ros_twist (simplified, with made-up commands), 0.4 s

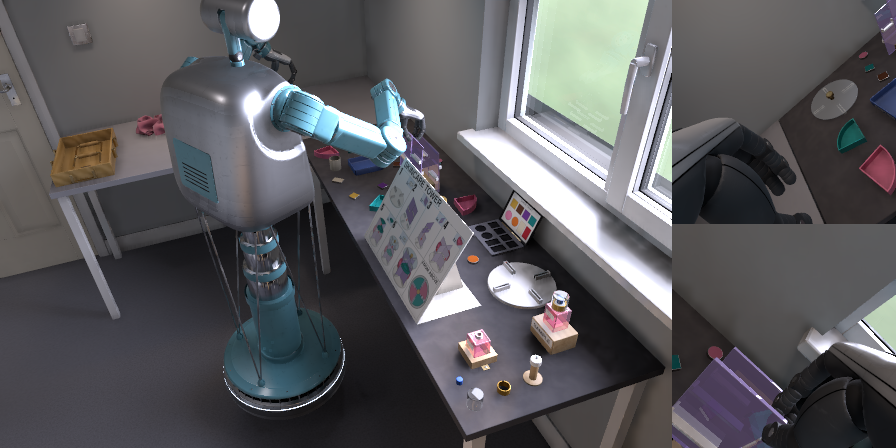R 595 -170 947, 0 0 -100, 87 -49 0, 0, tips 15 38 123, 21 52 125, 4 53 125. L 520 390 1060, 0 0 -100, -91 42 0, 29, tips 15 -25 124, 21 -69 125, 4 -69 125. Base. Camera -788 -1218 1844, 55 59 -58, 69 -72 -8

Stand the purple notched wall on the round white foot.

right_twist: {linear: {x: 0.000, y: 0.000, z: 0.182}, angular: {x: 0.00, y: 0.00, z: 0.00}}
right_gripper: {position: 0.000}
right_thumb: {thumb_x: 0.000, thumb_y: 0.000, thumb_z: 0.000}
right_index: {index_x: 0.000, index_y: 0.000, index_z: 0.000}
right_middle: {middle_x: 0.000, middle_y: 0.000, middle_z: 0.000}
left_twist: {linear: {x: 0.000, y: 0.000, z: 0.000}, angular: {x: 0.00, y: 0.00, z: 0.00}}
left_gripper: {position: 0.029}
left_thumb: {thumb_x: 0.000, thumb_y: 0.000, thumb_z: 0.000}
left_index: {index_x: 0.000, index_y: 0.000, index_z: 0.000}
left_middle: {middle_x: 0.000, middle_y: 0.000, middle_z: 0.000}
cmd_vel: {linear: {x: 0.000, y: 0.000}, angular: {z: 0.000}}
